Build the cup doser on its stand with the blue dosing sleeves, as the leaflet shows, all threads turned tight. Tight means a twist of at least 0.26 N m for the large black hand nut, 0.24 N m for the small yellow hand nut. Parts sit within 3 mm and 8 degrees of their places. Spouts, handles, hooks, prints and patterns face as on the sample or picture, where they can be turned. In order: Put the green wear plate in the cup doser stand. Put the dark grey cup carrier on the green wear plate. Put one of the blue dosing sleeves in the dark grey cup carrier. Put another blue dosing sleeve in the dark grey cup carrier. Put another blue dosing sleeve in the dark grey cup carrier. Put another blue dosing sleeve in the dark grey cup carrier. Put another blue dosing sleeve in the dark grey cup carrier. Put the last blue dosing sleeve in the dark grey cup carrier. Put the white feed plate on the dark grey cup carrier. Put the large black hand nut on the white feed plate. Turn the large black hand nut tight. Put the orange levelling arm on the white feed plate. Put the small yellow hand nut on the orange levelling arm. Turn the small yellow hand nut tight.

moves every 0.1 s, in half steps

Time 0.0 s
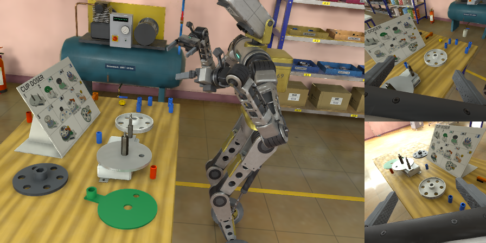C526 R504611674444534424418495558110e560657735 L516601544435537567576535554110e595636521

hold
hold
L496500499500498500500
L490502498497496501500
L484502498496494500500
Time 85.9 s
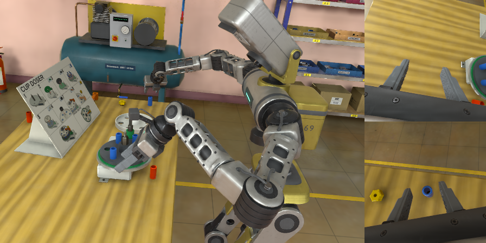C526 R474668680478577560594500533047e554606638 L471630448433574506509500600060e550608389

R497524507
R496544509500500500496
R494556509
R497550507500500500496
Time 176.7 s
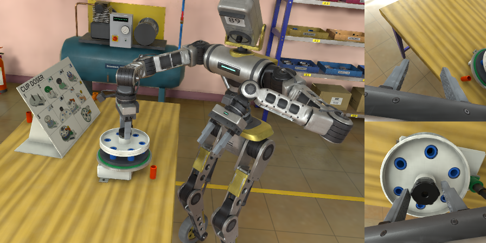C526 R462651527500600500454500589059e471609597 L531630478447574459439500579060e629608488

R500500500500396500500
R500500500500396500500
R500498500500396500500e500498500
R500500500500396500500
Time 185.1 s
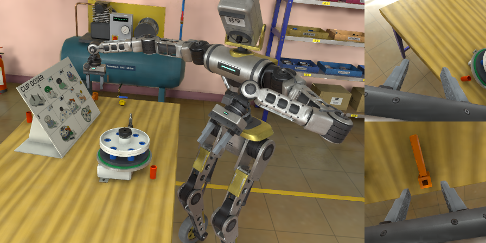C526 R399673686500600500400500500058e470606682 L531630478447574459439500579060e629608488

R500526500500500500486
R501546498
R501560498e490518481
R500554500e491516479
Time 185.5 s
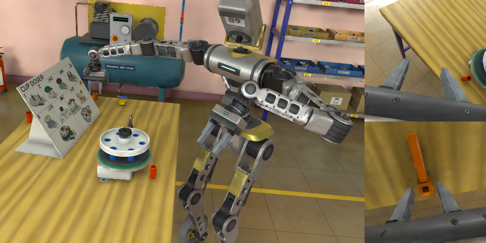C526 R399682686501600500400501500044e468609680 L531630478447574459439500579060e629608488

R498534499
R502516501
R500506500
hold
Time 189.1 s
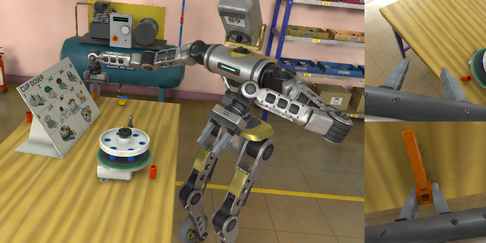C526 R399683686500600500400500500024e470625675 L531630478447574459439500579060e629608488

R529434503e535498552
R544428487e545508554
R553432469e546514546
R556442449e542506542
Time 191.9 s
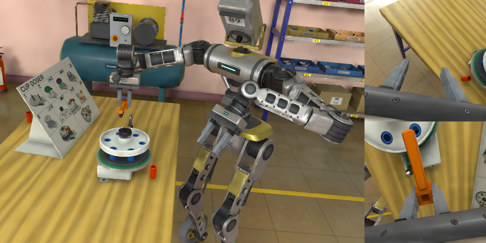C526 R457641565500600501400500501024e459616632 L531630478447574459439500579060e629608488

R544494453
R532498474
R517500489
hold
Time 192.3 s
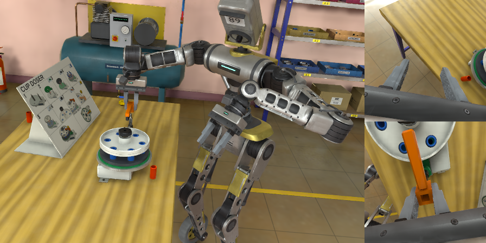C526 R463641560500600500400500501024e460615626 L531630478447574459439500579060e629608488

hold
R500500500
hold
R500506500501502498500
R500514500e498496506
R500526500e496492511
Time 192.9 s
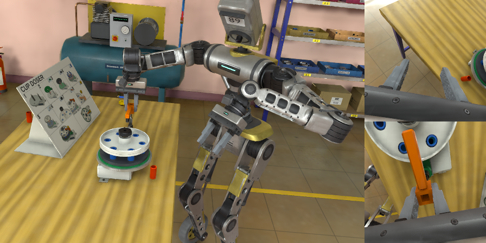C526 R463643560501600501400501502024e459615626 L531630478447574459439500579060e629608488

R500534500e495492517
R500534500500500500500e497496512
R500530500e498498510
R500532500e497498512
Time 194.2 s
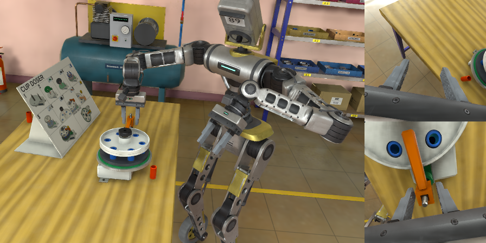C526 R463657560501600501400501502040e458614631 L531630478447574459439500579060e629608488

hold
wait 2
R500488500
R500474500
R500460506e495472502
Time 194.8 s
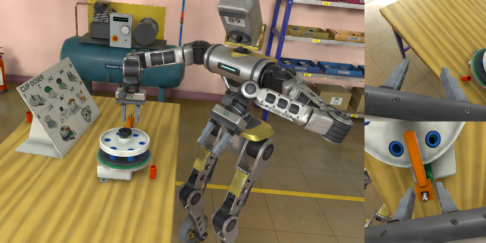C526 R463654560501600501400501502040e458613630 L531630478447574459439500579060e629608488

R497458518e492462514
R493470545500502500500e492472542
R488486570500506500500
R481500592500506500500
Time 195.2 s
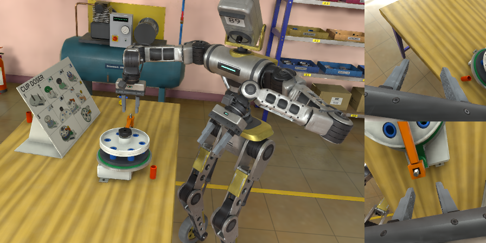C526 R461648571501600500400501505040e457608639 L531630478447574459439500579060e629608488

R479510603500506500524
R477518609502508501500
R477522607502508501500
R476522606501506498500
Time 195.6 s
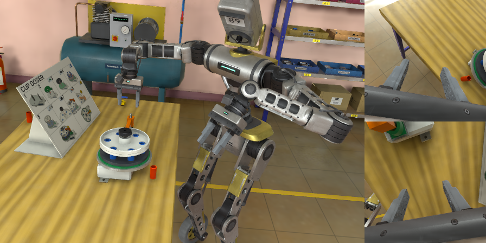C526 R456652594500600501400500510064e460608662 L531630478447574459439500579060e629608488

R476524606501506498500
R476526606500508500500
R476528606500508500500
R474528606500506500500
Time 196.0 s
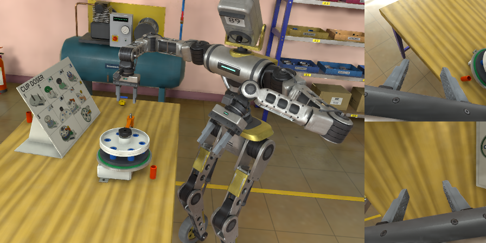C526 R451657614501600500401501514064e470604683 L531630478447574459439500579060e629608488

R474528604500506500500
R476528605502508501500
R476528605502508501500
R476528606500506500500
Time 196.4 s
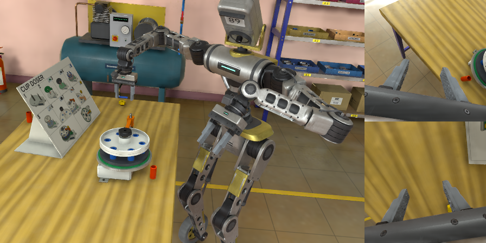C526 R445664639501600501402501520064e482597697 L531630478447574459439500579060e629608488

R476530606500506500500
R476530605500508500500e546478531
R477528603499508502500
R479526599499506502500
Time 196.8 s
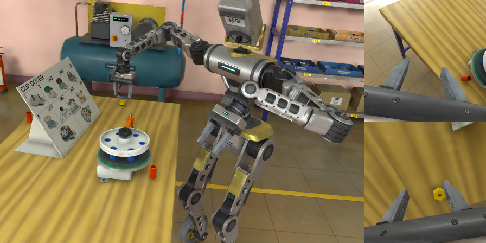C526 R439670661500600500403500525064e492591703 L531630478447574459439500579060e629608488

R482524590502506501500
R488518564
R493510540
R497504518
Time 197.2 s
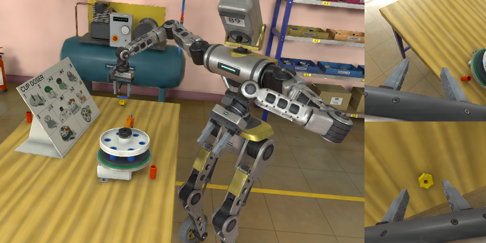C526 R437673673500600500404500527064e495589705 L531630478447574459439500579060e629608488

hold
hold
R500512500500502500494
R500526500500500500486
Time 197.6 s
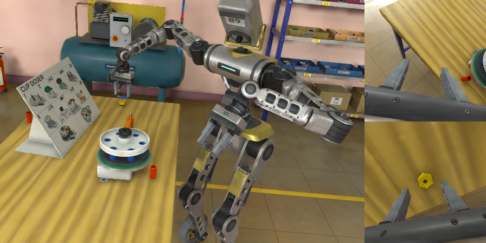C526 R437675673500600500404500528050e495589705 L531630478447574459439500579060e629608488

R498548499
R498560499500500500500
R500552500
R500534500
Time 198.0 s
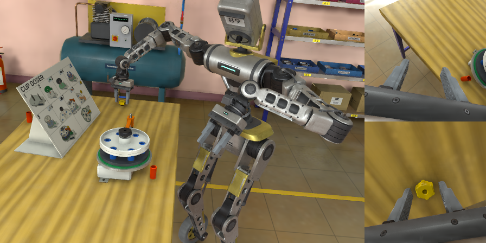C526 R437685673500600500404500527050e491591703 L531630478447574459439500579060e629608488

R500516500
R500506500
hold
R500500500500500500460
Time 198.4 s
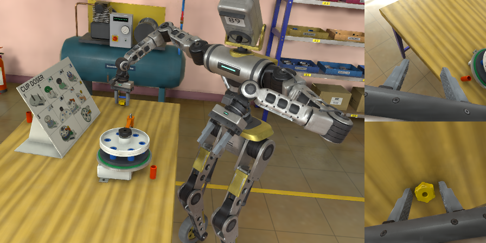C526 R437687673500600500404500527047e490592702 L531630478447574459439500579060e629608488

R500500500500500500460
R500500500500500500468
hold
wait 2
R501486498500498500500
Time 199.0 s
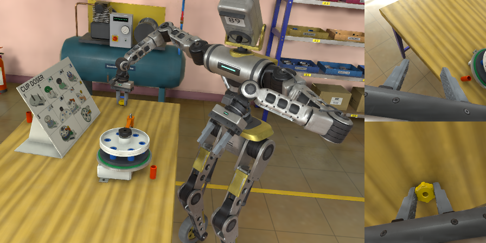C526 R437687673500600500404500527031e490592702 L531630478447574459439500579060e629608488

R502474494500494500500
R503464482500484500500
R506460468500474500500
R510460457500466500500e507504505
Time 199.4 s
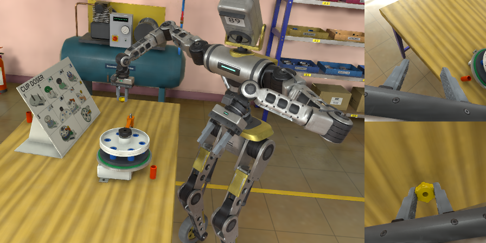C526 R438680670500600500401500516031e491590703 L531630478447574459439500579060e629608488

R511464449500462500500
R510468446500462500500
R513470445501462498500
R513470445501462498500
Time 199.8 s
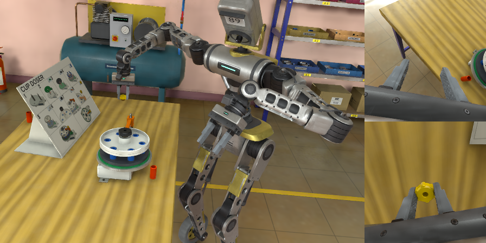C526 R441672657500600501401500485031e491592703 L531630478447574459439500579060e629608488

R512470442498462499500
R512472442498462499500
R512472442500462500500
R514474443500462500500
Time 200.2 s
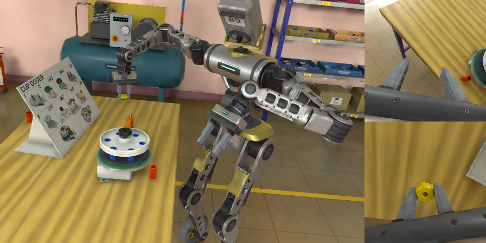C526 R443666645500600500409500458031e487594701 L531630478447574459439500579060e629608488

R514474443500462500500
R512474442500462500500
R512474442500462500500
R512476442500462500500
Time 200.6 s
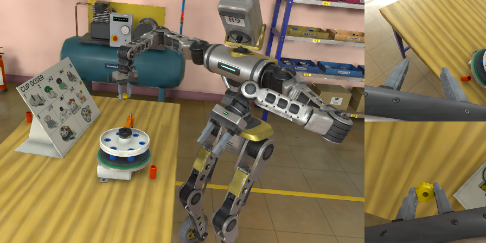C526 R446660633500600500425500434031e482597696 L531630478447574459439500579060e629608488

R512476442501464498500
R512476442501464498500
R513476440500462500500
R514476441500462500500
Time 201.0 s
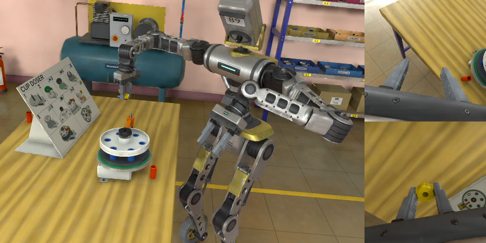C526 R449655620500600501446500416031e474601689 L531630478447574459439500579060e629608488

R514476441500462500500
R512478442498462499500
R512478442498462499500
R513478440500462500500
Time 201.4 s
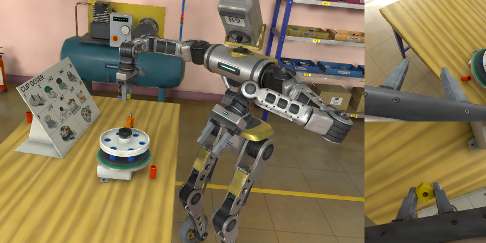C526 R452650608500600500471500404031e468604679 L531630478447574459439500579060e629608488

R513478440500462500500e469502443
R513480440500462500500
R513480440500462500500
R513482439500462500500
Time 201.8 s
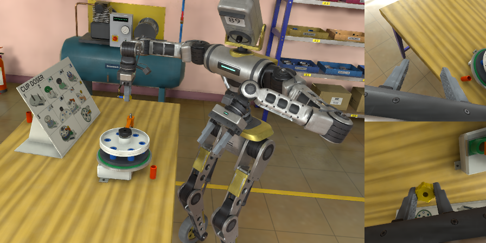C526 R455646595500600501500501400031e461605667 L531630478447574459439500579060e629608488

R513482439499464502500
R513482440499464502500
R513482440498462499500
R513484439498462499500
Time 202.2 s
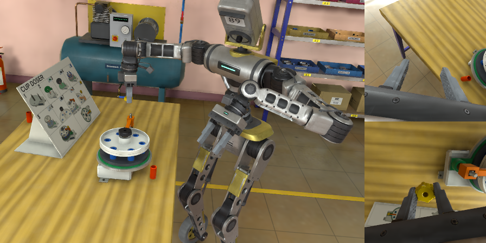C526 R458642582500600500527500404031e458605654 L531630478447574459439500579060e629608488

R513486439500462500500e490478438
R513488439500462500500
R513490439500462500500
R515498439500462500500
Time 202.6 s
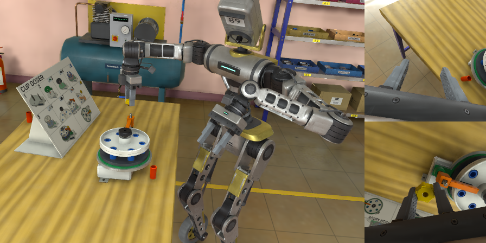C526 R461640569500600500553500415031e456602641 L531630478447574459439500579060e629608488

R513504440500464500500
R510508452499470502500
R506508468499480502500
R504506484498490499500
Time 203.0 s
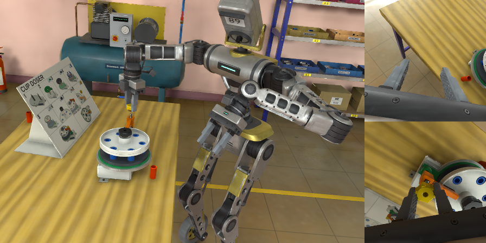C526 R463641560499600500568501427031e457603631 L531630478447574459439500579060e629608488

hold
R500500500
hold
R500500500
R500508500
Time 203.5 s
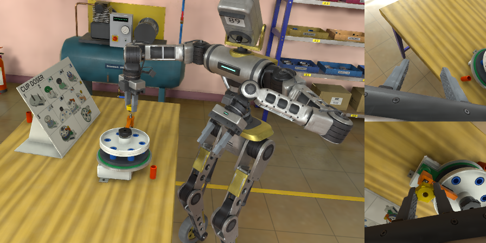C526 R463642560500600499569500427031e457603630 L531630478447574459439500579060e629608488

R500516500
R499520502
R499520502
R502520501
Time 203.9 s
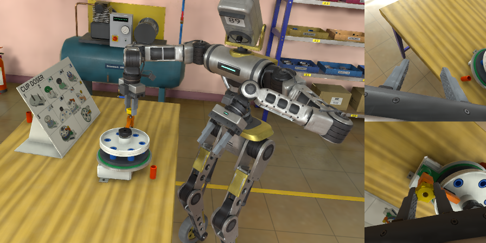C526 R463646560500600500569500427031e457605631 L531630478447574459439500579060e629608488

R500518500
R500510500
hold
hold
R500504500501544498505
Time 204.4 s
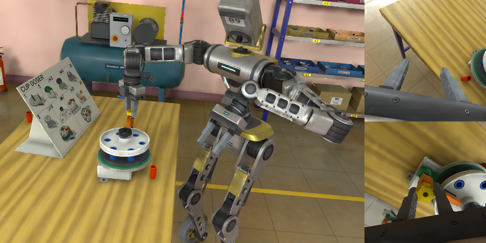C526 R463647560500600499569500427031e457605631 L531630478447574459439500579060e629608488

R500504500503588499500
R500504500501606498500
R498504499501608498500
R498504499501608498500
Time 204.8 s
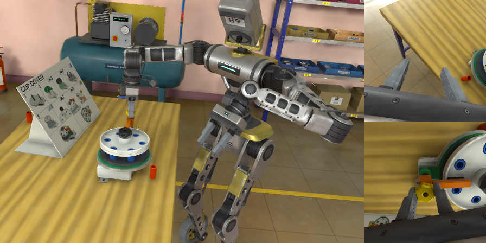C526 R463647560500600500507500400031e457606631 L532630478447574459439500579060e629608488

R498504499501608498500
R500504500501608498500
R500504500501610498500
R500504500501610498500
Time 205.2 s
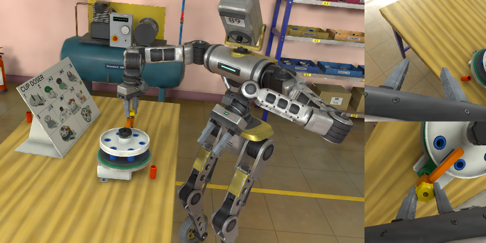C526 R463647560500600500442500418031e457607630 L532630478447574459439500579060e629608488

R500504500501608498500
R500504500501608498500
R500504500501608498500
R500504500499608497500
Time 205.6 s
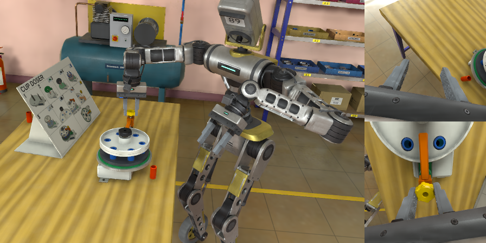C526 R463647560500600500400500493031e457608630 L531630478447574459439500579060e629608488

R500504500498608499500
R500504500498608499500e500500500
R500504500498608499500e498484506
R500502500498610499500
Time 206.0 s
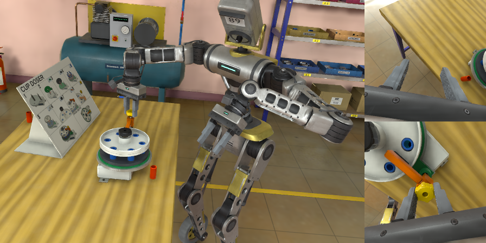C526 R463647560500600500424500565031e457607630 L531630478447574459439500579060e629608488

R500502500498610499500
R500502500500608500500
R500502500500608500500e499498502
R500502500498608499500
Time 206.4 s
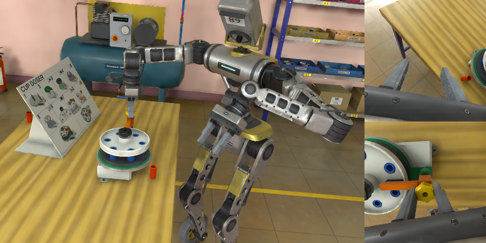C526 R463647560500600500493500600031e457607630 L531630478447574459439500579060e629608488

R501502498500606500500
R501502498500606500500
R501502498498608499500
R501502498500608500500
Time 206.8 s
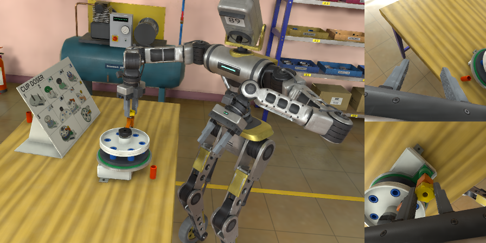C526 R463647560500600500558500582031e457607630 L531630478447574459439500579060e629608488

R501502498500600500500
R501502498500564500500
R501502498500524500500
hold
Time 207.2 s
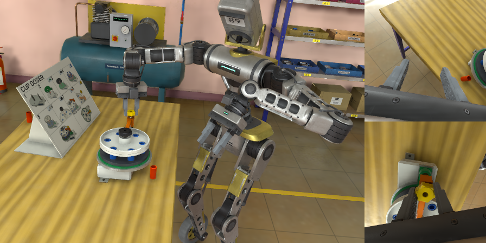C526 R463647560500600500593500537031e457608630 L531630478447574459439500579060e629608488

hold
R499502497500500500513
hold
hold
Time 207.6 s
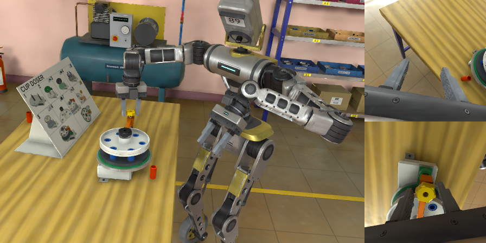C526 R463648560500600500593500536044e457608630 L531630478447574459439500579060e629608488

hold
R502498501500476500500
R500498500500434500500
R500500500500402500500
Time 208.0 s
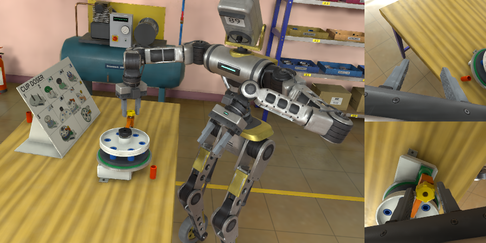C526 R463647560500600500578500563044e457608630 L531630478447574459439500579060e629608488

R500500500500392500500
R500500500498392499500
R500500500498392499500
R500500500500392500500
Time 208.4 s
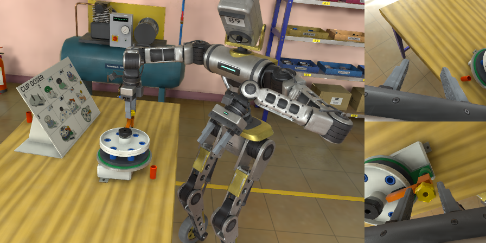C526 R463647560501600500510500600044e457607631 L531630478447574459439500579060e629608488

R500500500499392502500
R500500500500392500500
R500500500500392500500
R500500500500392500500
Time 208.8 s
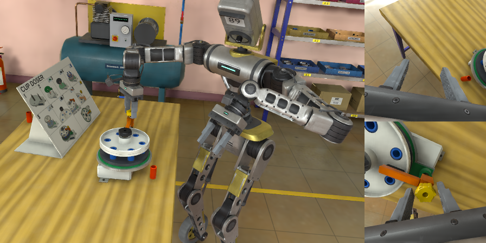C526 R463647560501600500436500577044e457607630 L531630478447574459439500579060e629608488

R500500500500392500500
R500500500500392500500
R500500500498392499500
R500500500498392499500
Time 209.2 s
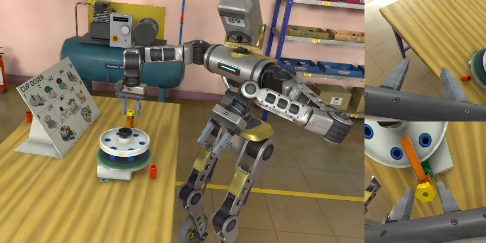C526 R463647560501600500400501509044e457606630 L531630478447574459439500579060e629608488

R500500500500394500500
R500500500500394500500
R500500500500392500500
R499500502500392500500
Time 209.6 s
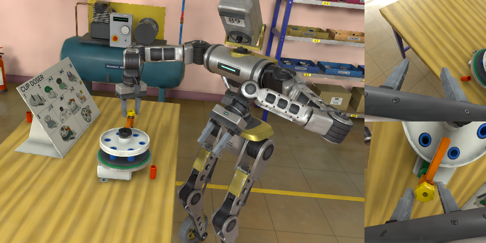C526 R463647560500600500424501436044e457606630 L531630478447574459439500579060e629608488

R500500500500392500500e499490502
R500500500500392500500
R500498500500392500500
R500500500498392499500
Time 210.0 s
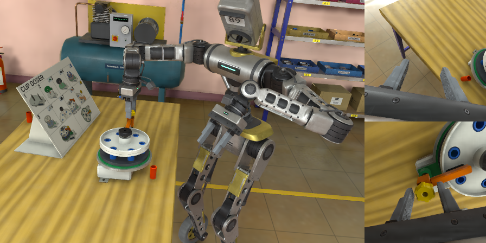C526 R463647560500600500492500400044e457604631 L531630478447574459439500579060e629608488

R500500500498392499500
R500500500500392500500
R500500500500392500500
R500500500500412500500
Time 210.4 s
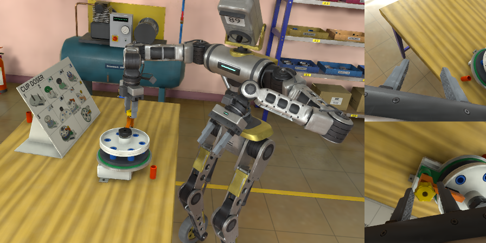C526 R463647560500600500564500423044e457604631 L531630478447574459439500579060e629608488

R500500500500444500500
R500500500500472500495
R500500500500488500500
R500500500500520500500
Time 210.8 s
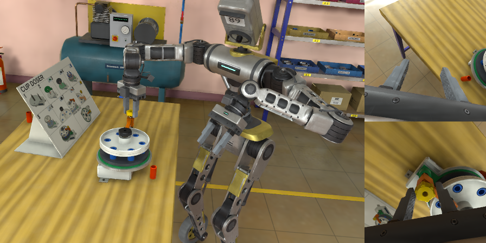C526 R463647560500600500577500436039e457604631 L531630478447574459439500579060e629608488

R500500500500566500495
R500500500500598500500
R500500500500608500495
R500500500500610500500
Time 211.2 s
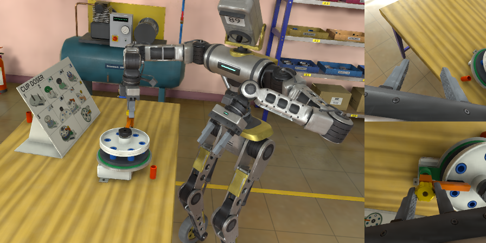C526 R463647560500600500518500402033e457604631 L531630478447574459439500579060e629608488

R500500500500610500500
R500500500500610500500
R501500498500610500495
R501500498501610498500
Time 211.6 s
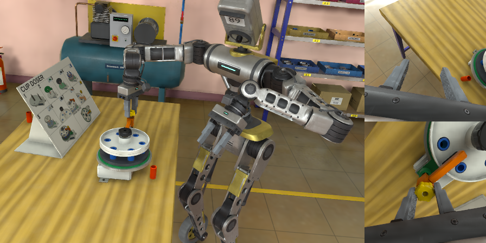C526 R463647560500600500442500419033e457605631 L531630478447574459439500579060e629608488

R501500498501610498500e499494502
R501500498500610500500
R500500500500612500500
R500500500500612500500
